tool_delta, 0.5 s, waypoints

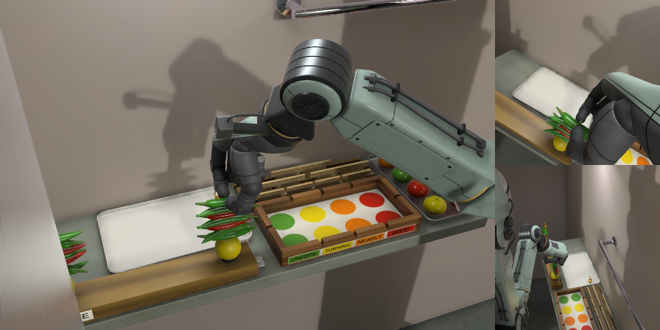R -22 467 566, -14 98 -16, -40 9 91, 1, tips 23 42 128, 24 70 130, 8 54 75, -13 52 67. Camera 1296, 1 57 82, 100 -1 0

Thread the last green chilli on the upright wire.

R496499494500500500509t500493500i499507500m500499504r500498504
